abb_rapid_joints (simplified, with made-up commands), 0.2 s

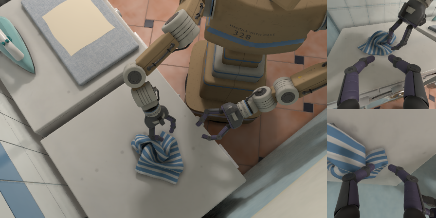R joints 138 1 136 70 72 27 71, 560 -313 896, 33 34 -88, -75 67 -2, 31, tips 0 -24 146, 0 23 147. L joints 128 -7 -125 80 -2 -8 -134, 534 -183 947, 48 -79 -38, -86 -52 0, 31, tips 0 24 146, 0 -24 146. Torso joints 296. Camera 770 -274 1993, -27 -5 -96, -14 99 -2
T_ROB_R: MoveAbsJ [137.5,0.8,136.4,70.2,72.2,26.5,71.3], v10, fine, tool0;
T_ROB_R: g_MoveTo 31.2;
T_ROB_R: Set_thumb [0.0,-24.4,146.2];
T_ROB_R: Set_index [0.0,23.5,146.6];
T_ROB_L: MoveAbsJ [128.0,-6.9,-125.1,80.1,-1.9,-7.7,-134.4], v10, fine, tool0;
T_ROB_L: g_MoveTo 31.4;
T_ROB_L: Set_thumb [0.0,24.1,146.3];
T_ROB_L: Set_index [0.0,-23.9,146.3];
Set_torso [296.4];

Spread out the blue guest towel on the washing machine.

T_ROB_R: MoveAbsJ [135.5,-0.2,136.0,72.0,70.9,23.7,69.3], v100, fine, tool0;
T_ROB_R: g_MoveTo 31.1;
T_ROB_R: Set_thumb [0.0,-24.6,146.3];
T_ROB_R: Set_index [0.0,23.3,146.9];
T_ROB_L: MoveAbsJ [128.0,-6.8,-125.1,80.2,-1.9,-7.7,-134.4], v10, fine, tool0;
T_ROB_L: g_MoveTo 31.6;
T_ROB_L: Set_thumb [0.0,24.3,146.3];
T_ROB_L: Set_index [0.0,-23.8,146.8];
